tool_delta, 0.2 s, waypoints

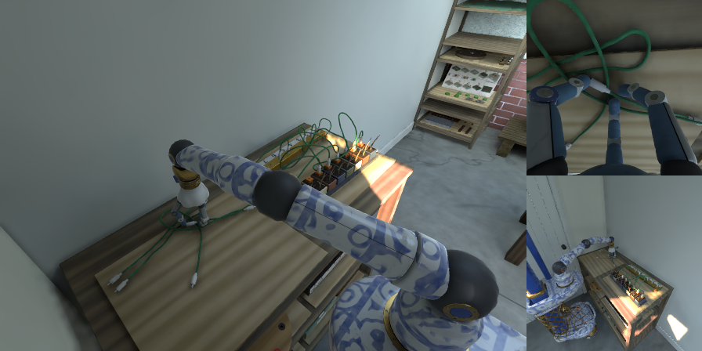R -225 665 613, -2 100 0, 98 2 21, 36, tips 0 -47 147, 14 7 147, -13 8 146. Base. Camera 1537, -2 63 78, 100 3 0

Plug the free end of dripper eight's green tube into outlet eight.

R500498502500500500499t500500500i500500500m500500500 B500500500
